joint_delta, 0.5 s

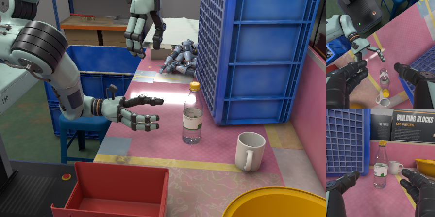R joints 18 75 17 123 33 -128 96, 679 -137 106, 100 0 -1, 0 -100 0, 109, tips 0 -67 177, 15 65 178, -15 65 178. L joints -23 53 16 61 -59 96 -106, 646 -64 301, 0 0 -100, 50 87 0, 70, tips 0 47 176, 15 -46 178, -15 -46 178. Torso joints 500. Camera 792 -991 613, -9 86 -50, 99 10 1

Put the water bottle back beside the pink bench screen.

done
